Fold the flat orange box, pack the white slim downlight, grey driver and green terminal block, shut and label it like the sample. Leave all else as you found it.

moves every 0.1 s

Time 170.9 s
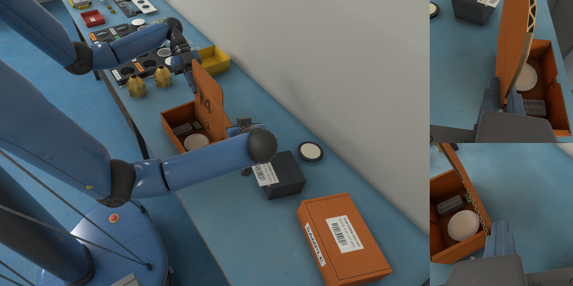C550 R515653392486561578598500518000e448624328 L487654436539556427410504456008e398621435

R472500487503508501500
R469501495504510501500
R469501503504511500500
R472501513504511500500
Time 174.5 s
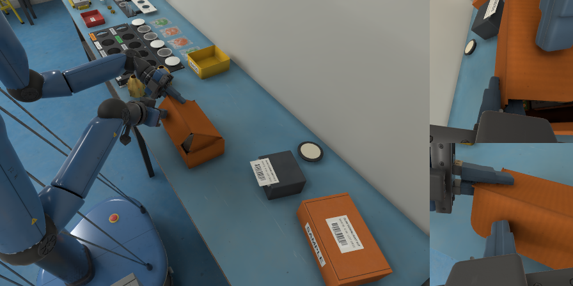C550 R461661416540565565585500448000e414626301 L474662429576540449442578475008e365628413

R517524509501519500500 L501499501500499500500
R511517505501511500500 L498501499502500496500
R503515500 L495503497504500492500
R499511497 L494505496506500490500
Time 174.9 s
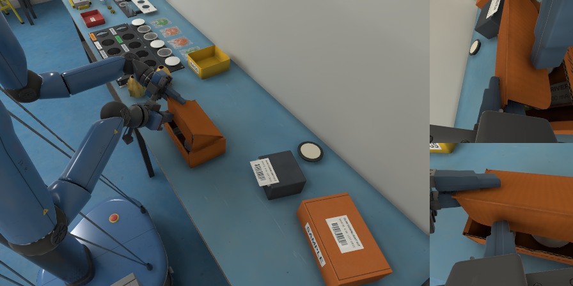C550 R464667418549563560577500437000e417627305 L474663429580536451449583478008e363628412

R498509496 L494506496506501490500
R498508497 L495507497505501491500
R498506498 L496508498505501492500
R498504498499501500500 L496508498505501492500
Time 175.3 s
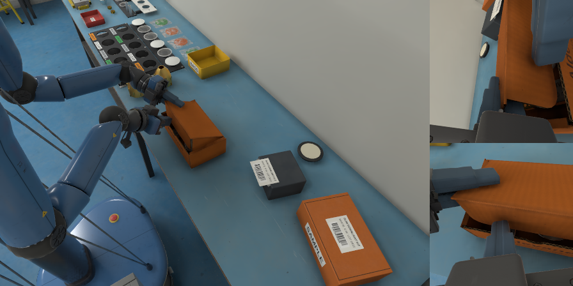C550 R462670417548565559577501437000e417627304 L473665428584529454461591485008e360628410

R499501499 L495508498504501493500
R500500499
R500496498 L496503497501501499500
R499483492498500501500 L497503498501501500500
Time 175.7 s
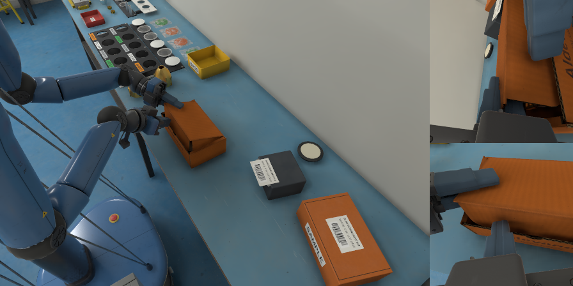C550 R461669415548565558577500436000e417627303 L472666428586526455466593488008e360628410

R499469485495500504500 L497503498
R510465484488501509500
R522469489483500513500
R531485495488499509500
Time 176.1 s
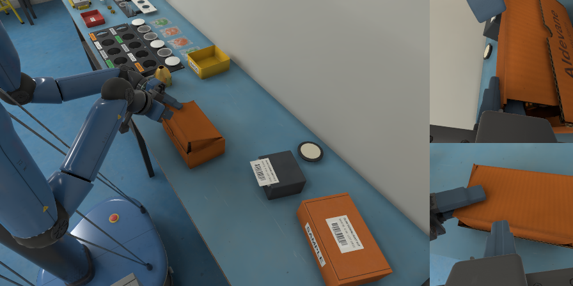C550 R467655410538580546577500436000e416628309 L472666427585526455466593488008e360628410

R535503498 L500501500500500500512
R525512498
R511512498
R503507499500500500500
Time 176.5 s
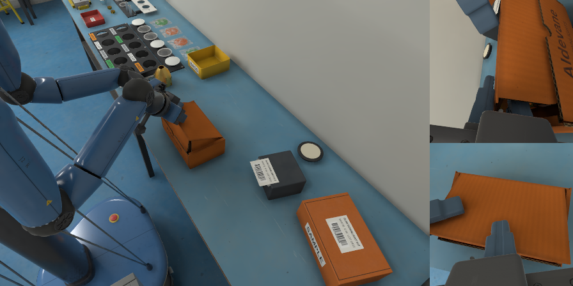C550 R476659410537582545577500437000e417628315 L472667427585526455465593488020e359628410

L500499500500500500497
R500501500
hold
hold
L500500500
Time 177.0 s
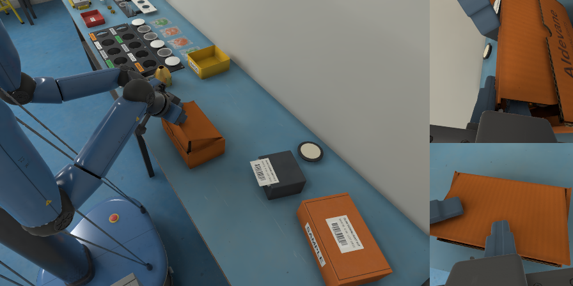C550 R476659410537582545577500437000e417628315 L472667427585526454465593488017e359628410

hold
hold
L492499514500501500503
L483498529
L479495536
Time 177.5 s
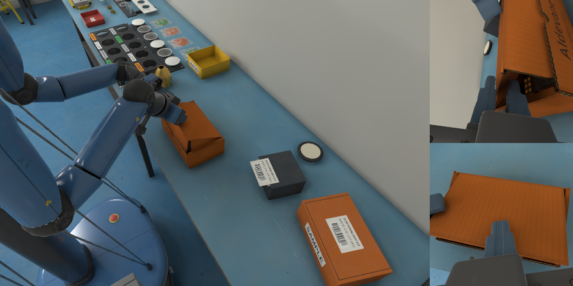C550 R476659410537582545577500437000e417628315 L467666435585526454465593489020e361628410

R499502499 L480492534
R496509497497501502500 L488494521
R493517494494501505500
R493521495492500507500 L500500500
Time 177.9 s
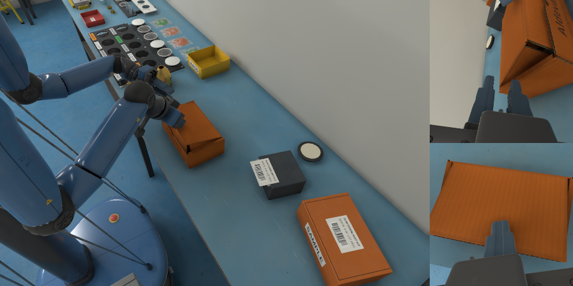C550 R474665408533586539577500436000e417628315 L462664443585526454465593489020e363628411

R495522496492500507500
R497521498494500505500
R498518499496500503500
R498510500
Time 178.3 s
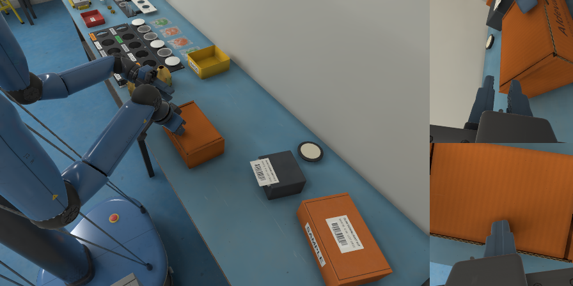C550 R473673407527591532577500436000e419628318 L463664443585526454465593489020e363628411

R499502500
hold
R499498500
R499486499
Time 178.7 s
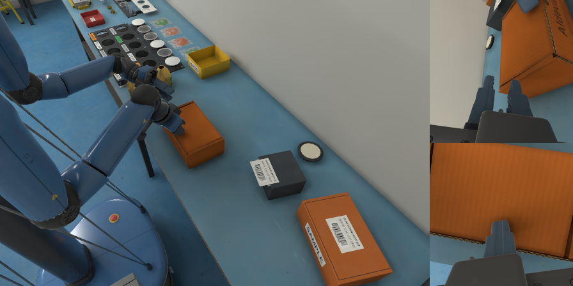C550 R472672407527591532577500436000e419628318 L463664443585526454465593489020e363628411

R498473499
R498479499
R499492500
R500499500
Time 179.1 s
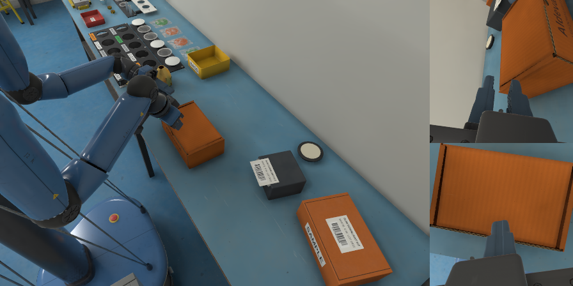C550 R472665407527591532577500436000e419628319 L462664443585526454465593489020e363628411

hold
hold
hold
R519496482508506504524 L490493515496492508540
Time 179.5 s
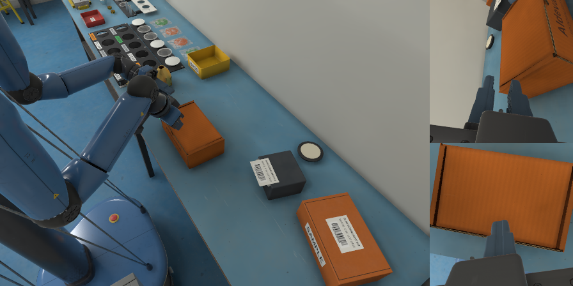C550 R472665407527591532577500436000e419628319 L463664443585526454465593489020e363628411

R539493463516511509500 L481487531492485517540
R545491456519513510500 L478485534492483520540
R544491458519514509500 L479486532492483520540
R544492459520515509500 L480486534491482519530
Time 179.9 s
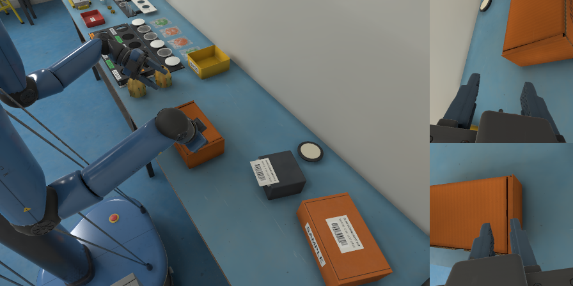C550 R492661387522581554559532426024e412628316 L453658458583547472445576464062e362628407

R545493458520515510500 L480487535490482520500
R546492458520515510500 L480487535490483520500
R546491458520515510500 L479486535491483520500
R546492457519514510500 L479486535491482521500
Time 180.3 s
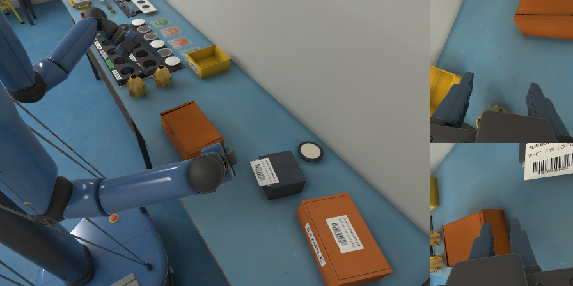C550 R512658369525565572536563431024e417628321 L443652474572568484439551439070e365628412

R546492456519514510500 L479486534491482521500
R543492459518514510500 L478485535491482520500
R538493463516512508500 L479485535491483519500
R524495477509507505500 L486490523494489513500
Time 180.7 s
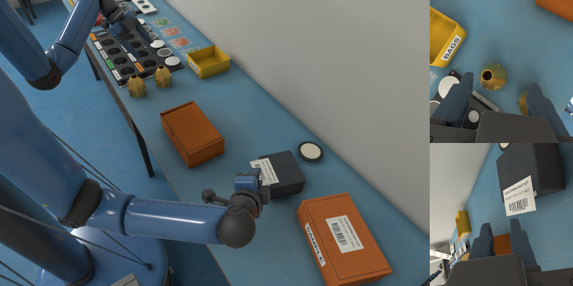C550 R530655351531549581514582445024e432628319 L435645488553584490446525420070e372628426

R509498493503503502500
hold
L499499500
hold
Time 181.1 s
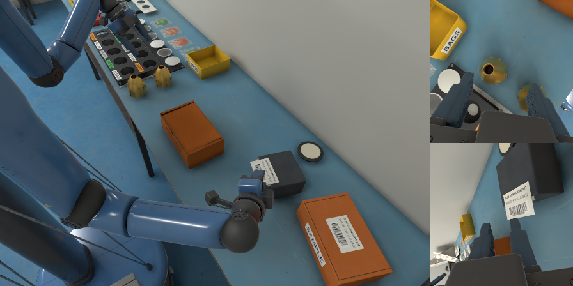C550 R530654351532548582513583446024e434627319 L434645489551585490447523419070e373627428

L500500500
R500507499505500501500
R500521498517500504500
R500529497524500506500
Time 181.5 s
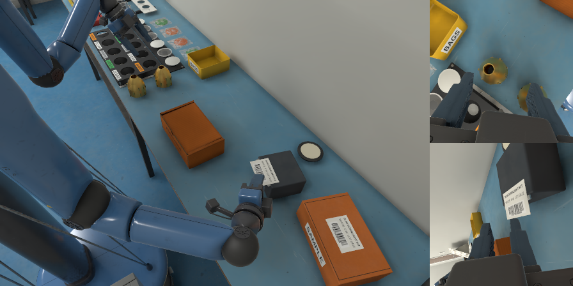C550 R530660351530535589509591461024e435627318 L434645489551585490447523419070e373627428

R500527496523500506500
R500523497520500505500
R500521500518500504500
R501518507515500504500
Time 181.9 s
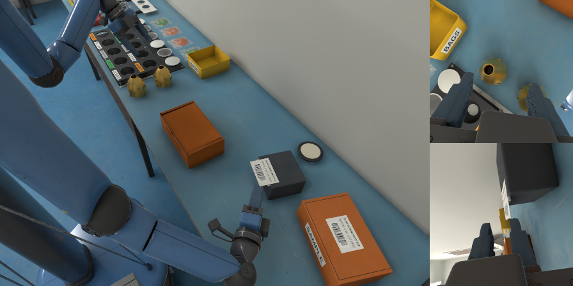C550 R531670350528509596503599490024e447624314 L434645489551585490446523419070e373627428

R503516513513500504500
R505511519508500503500
R506505523502500501476
R504502518
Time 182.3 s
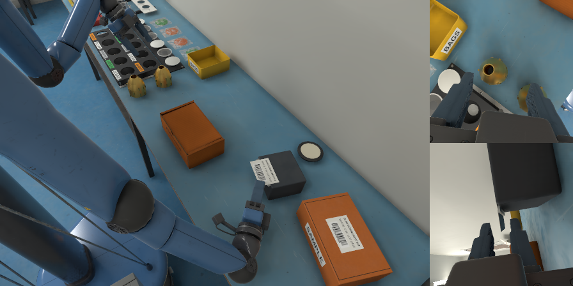C550 R533674358528500596501600500023e459619313 L434645489551585490446523419070e373627428

R500500508
R499499501500500501500
hold
hold
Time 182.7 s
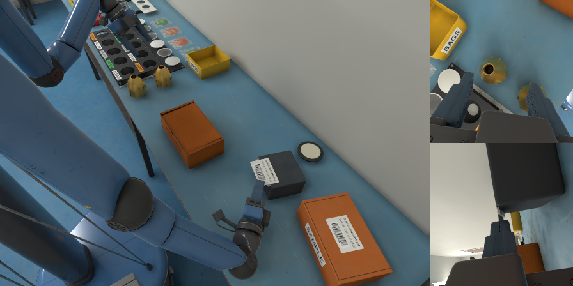C550 R533674360528500596500600500000e459620314 L434645489551585490447523419070e373627428

R499500499493500498500
R499499500486500496500
R499498500482500496500
R499498500480500496500
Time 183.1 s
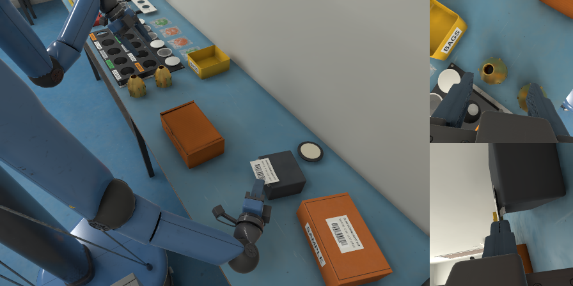C550 R533673360529519594505598479000e449624316 L434645489551585490447523419070e373627428

R499498500479500495500
R499498501479500495500
R499498501479500495500
R499498501479500495500
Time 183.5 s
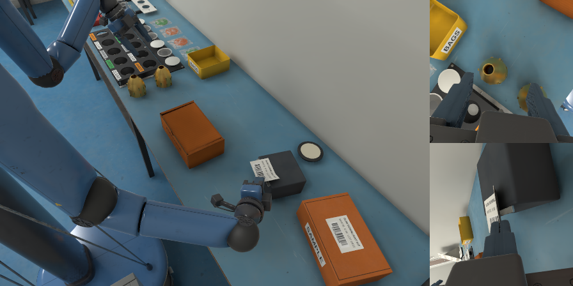C550 R533672360531546583512585448000e438627319 L434645489551585490447523419070e373627428

R499489500485500496500
R498472498493499498500
R489458505500498500500
R473459517504498502500
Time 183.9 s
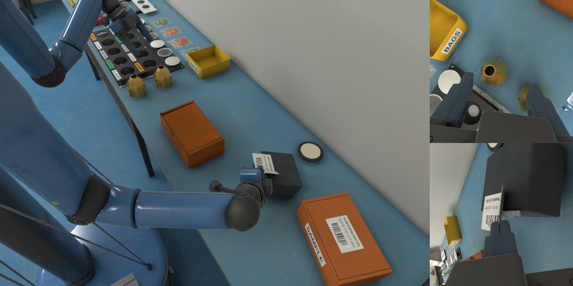C550 R531662362530556577512578439000e433628321 L435646489551585490446523419070e373627428

R459469529505497505500
R453474536505495507500 L496499500500500500500
R453480541505495507500
R455487542506495507500
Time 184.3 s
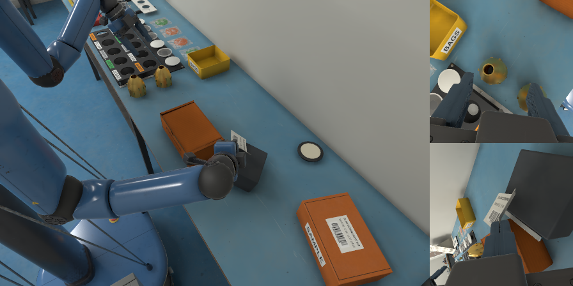C550 R512653378521555581507582442000e421628321 L434645489551585490446523419070e373627428

R455498540505495507500
R456505540504496507500
R456508538503497507500
R456509537503497506500
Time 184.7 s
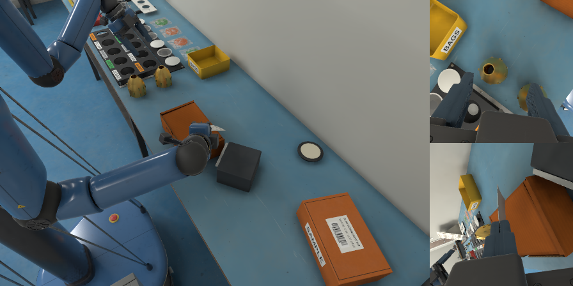C550 R493655395512553584501584447000e411628318 L434645489551586490446523419070e373627428

R456510536503497505500
R458513534502497505500
R469512525
R486507511
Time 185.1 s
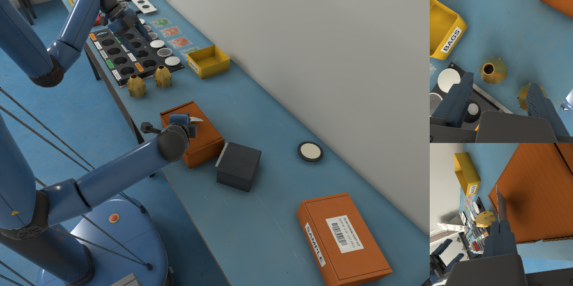C550 R477659408507552585499586448000e407627313 L434645489551585490446523419070e373627428

hold
R500501499
hold
R499500500
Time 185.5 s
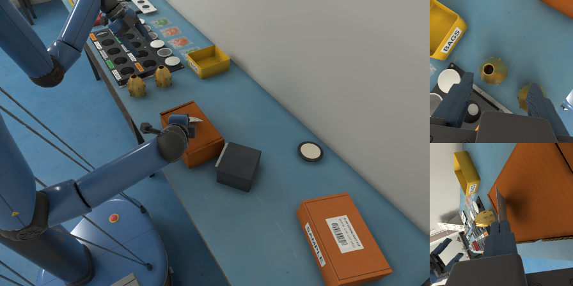C550 R477660407507551585499586449000e407627312 L434645489551586490446523419070e373627428

hold
R499500500
R499500500
hold
hold
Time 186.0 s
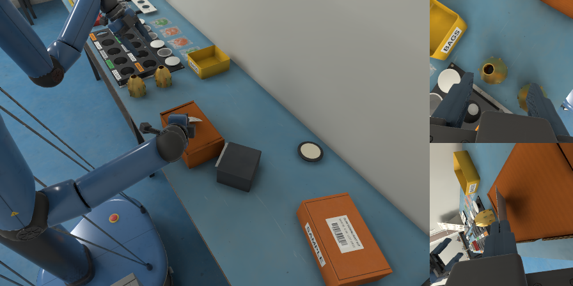C550 R477660407507551585499586449000e407627312 L434645489551586490446523419070e373627428

R501512499496501500500
R502524497490502500500
R502525498486503499500
R501519499485504499513
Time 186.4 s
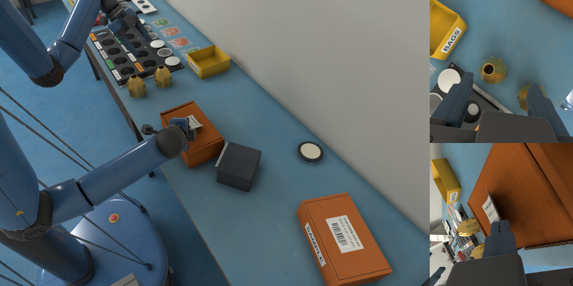C550 R478668407509562578497578438000e409627313 L434645489551585490446523419070e373627428

R501510499491503499500
hold
hold
R499500500
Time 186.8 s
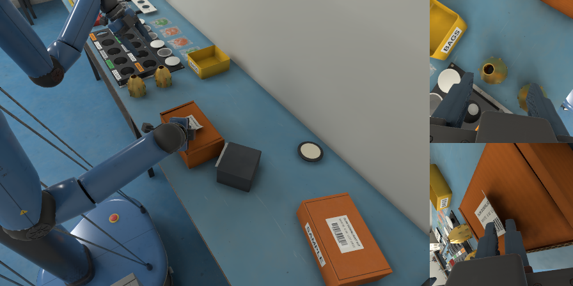C550 R478670407512568573496573432013e410627313 L434645489551586490446523419070e373627428

hold
hold
R502498495
R505495490
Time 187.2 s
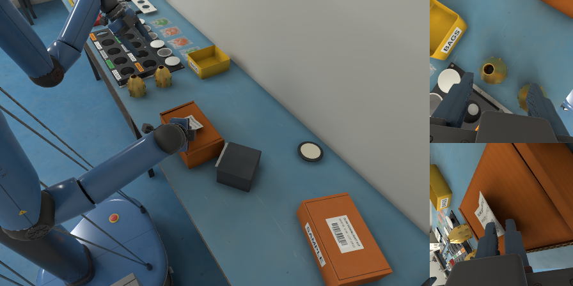C550 R479670405512568572496573432013e410627312 L434645489551586490446523419070e373627428

R506494489
R506493491498499500500
R503489496488492498500
R500485501478485497500
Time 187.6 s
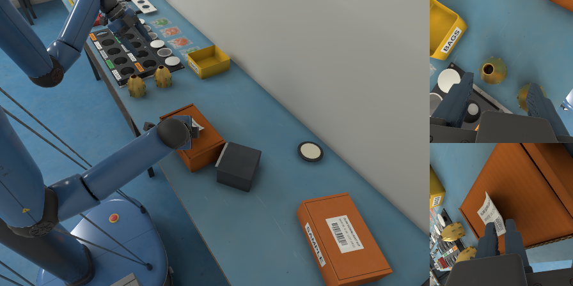C550 R480666402507576565504565424013e411628314 L434645489551585490446523419070e373627428

R498488506473482496500
R498494509473481496500
R498501513473481496500
R499506517473481496500
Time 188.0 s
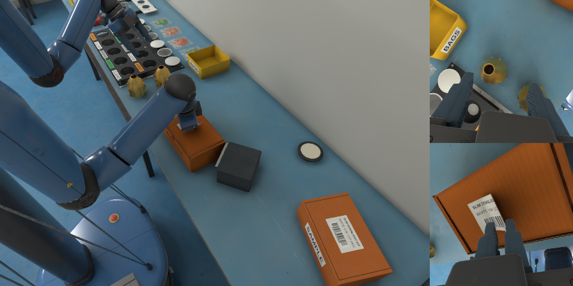C550 R479665407499596529531528409013e427628328 L434645489551586490446523419070e373627428

R500512523473481496500
R501516524475482497500
R501516516484489498500
R500515505
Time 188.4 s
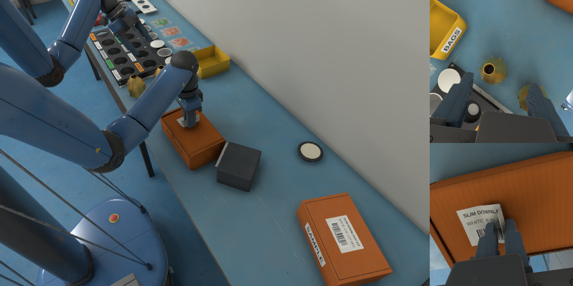C550 R480671415500600499550499414013e437623348 L434646490551586490446523419070e373627428

R500513499
R500510498
R500505499
hold
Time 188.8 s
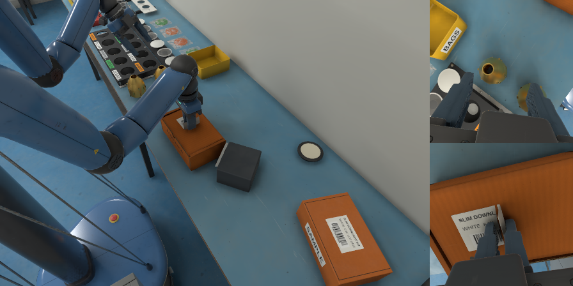C550 R480674415501600501550500414013e437623348 L434645489551585491446523419070e373627428

R499500499
R499495499499500501540
R500493499500500500540
R500494500500500500540
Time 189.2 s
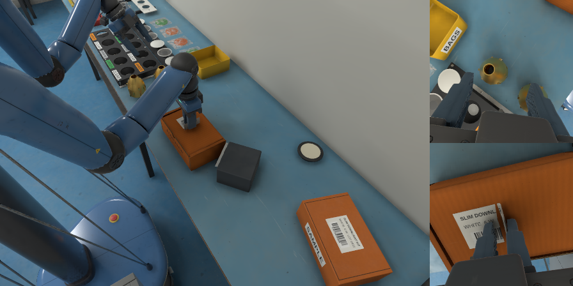C550 R480672415500600500550500414024e437623348 L434646489551586490446523419070e373627429

R499498499500500500540
R500500500500500500529
R500503500
R500505500
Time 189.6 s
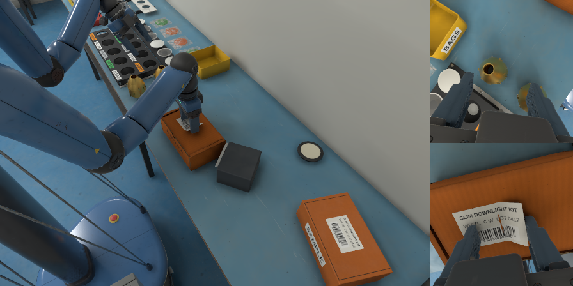C550 R480672415500600500550500414061e437623348 L434645489551585490446523419070e373627428

R500507500
R500507500
R500505500
hold
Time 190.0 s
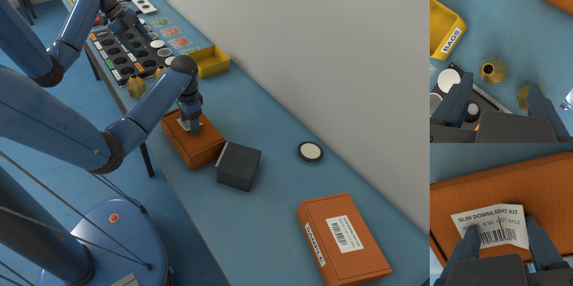C550 R480674415500600501550501414060e437623348 L434645489551585491446523419070e373627428

hold
R500505499
hold
hold
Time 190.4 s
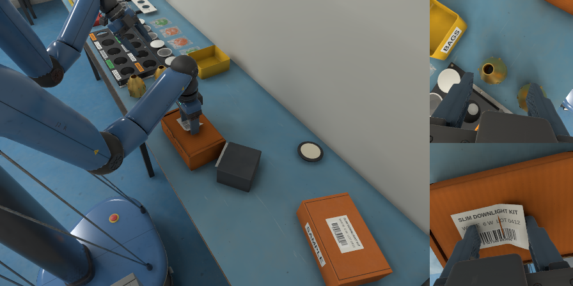C550 R480674415500600501550501414060e437623347 L434645489551585490446523419070e373627428

R500502500499499500490 L514503479495506498508
R500498501499498500478 L527507458490511497500
R501496501499497500500 L532509451488513496500
R501495501499497500464 L532509450488513496500
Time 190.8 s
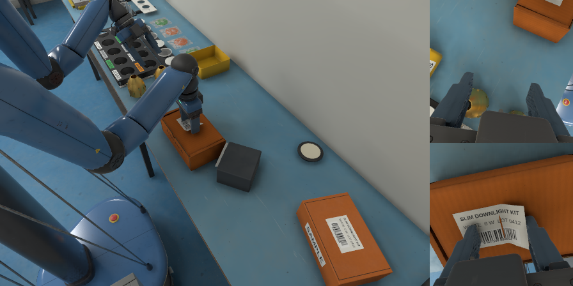C550 R480673415500600500553500415055e437623348 L445649472552580471435515425078e374628426

R500495500500497500500 L531511450489512496500
R500495500500497500500 L530512450490511496500
L530512451490510497500
L531513451490510497500
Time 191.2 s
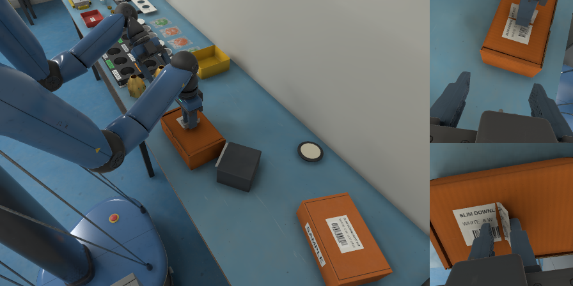C550 R480671415500600500556500417025e438623348 L457653453549573453425508434078e375628423

L532514451491510497500
R501500500500500500476 L531514452491509497500
R501499498 L530516453492507497500
R502498497 L528520455494506497500
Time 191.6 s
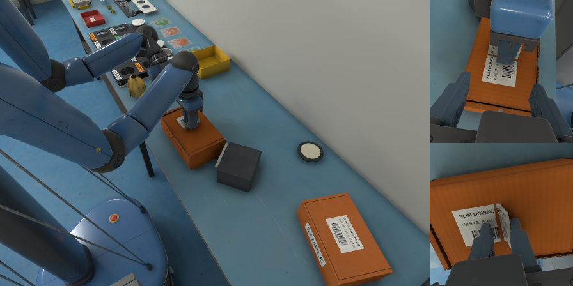C550 R481671415500600500556500417025e438623348 L472661429544563436416502445078e378627423

R502498496 L521525466497504498500
R501499497 L513526479
L506519491
R500500500 L502511498
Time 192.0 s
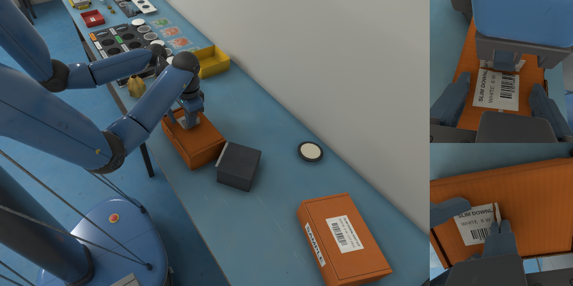C550 R481671414500600500556500417000e438623348 L477671421543562434415502447078e381627422

L500508500
L499507500
R500500500 L499508500
hold
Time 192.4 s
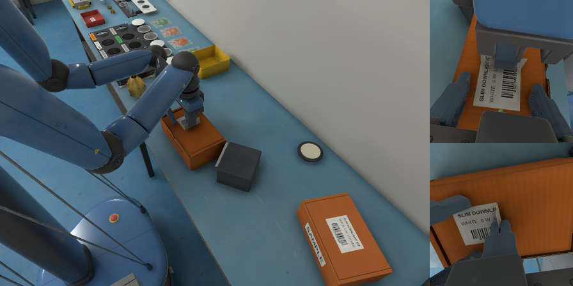C550 R481670414501600500556500417000e438623348 L477671421544561434415504447078e381627423

hold
hold
R500499500500499501500
R500497500501499501500
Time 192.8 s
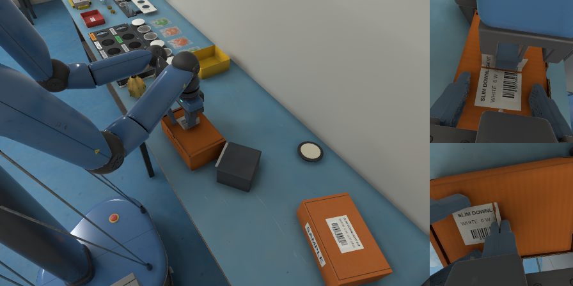C550 R481670414500600500556501417000e438623348 L477671421544561434415504447078e381627423

R501495501502500502500
R500495501503500503500
R500495501504500503500
R500495502505500503500
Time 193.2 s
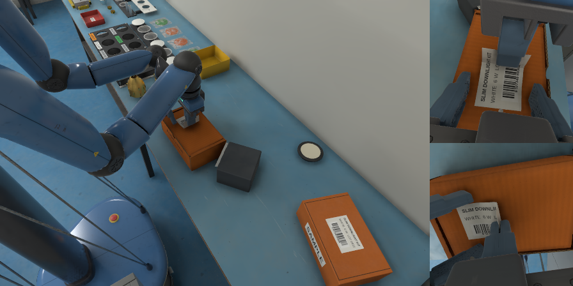C550 R481668414496600506556507417000e438623346 L477671421544561434415504447078e381627423

R501495503506500504500
R501495503506500505500
R500495503507500505500
R499496503508500505500
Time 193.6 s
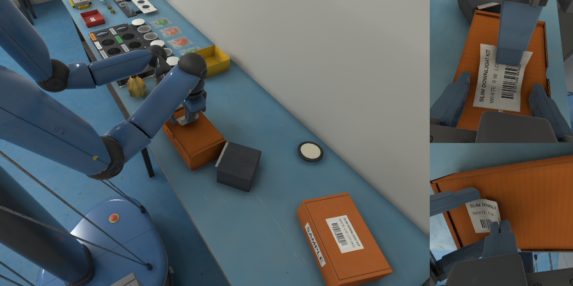C550 R480666415489598516555520419000e438624344 L477671421544561434415504447078e381627423

R500497502506500504500
hold
hold
hold
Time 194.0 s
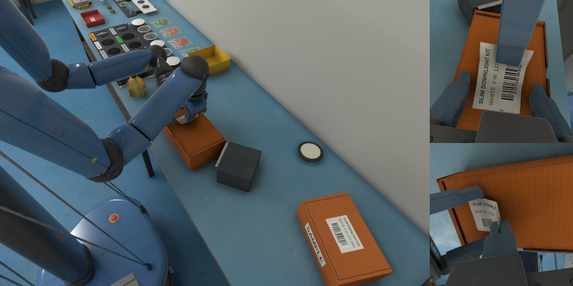C550 R480665415487597520554524420000e438624343 L477671421544561434415504447078e381627423

hold
R501501501
R502501501
R503501501
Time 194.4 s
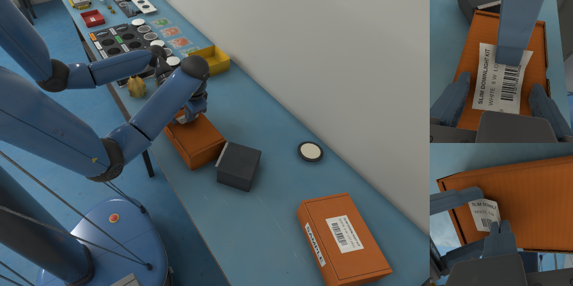C550 R480665415487597520554524420000e438624343 L477671421544561434415504447078e381627423

hold
hold
hold
R500499501501500501500
R500496502503500502500
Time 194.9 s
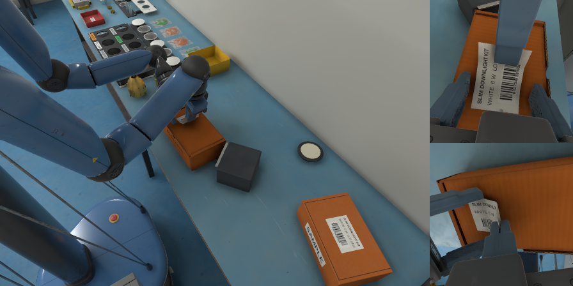C550 R480665415486597521554525420000e439624343 L477671421544561434415504447078e381627423

R500495502505500503500
R500495503505500504500
R499495503505500504500
R500494503505500504500
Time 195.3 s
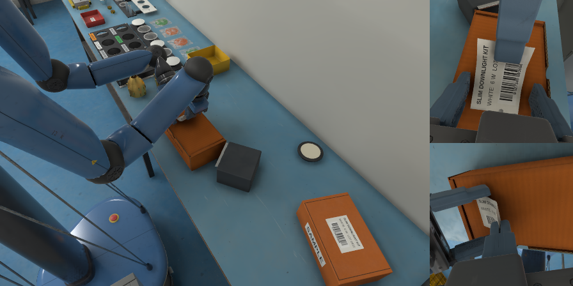C550 R480662416481594528553534422000e439624342 L477671421544561434415504447078e381627423

R500494502505500504500
R501494502505500503500
R501495501505500503500
R502495500505500504500
